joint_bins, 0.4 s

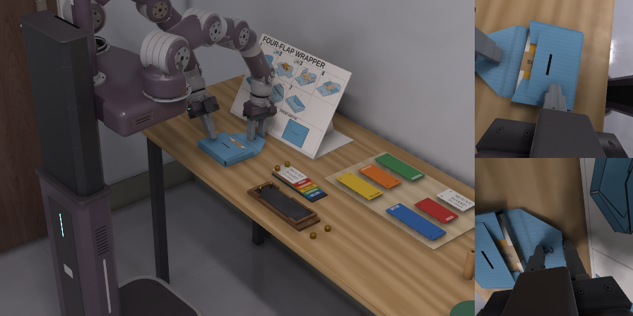R joints -14 83 19 43 3 41 -73, 510 -72 18, -11 1 -99, 99 -11 -11, 36. L joints -13 46 81 34 69 34 -147, 377 -2 40, -6 -53 -85, -99 10 0, 0. Torso joints 869. Base. Camera -1046 -1660 1312, 58 62 -53, 73 -68 0

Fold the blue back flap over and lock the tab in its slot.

125 83 151 166 128 109 131 98 128 128 128 128 128 128 128 0 128 128 128 128
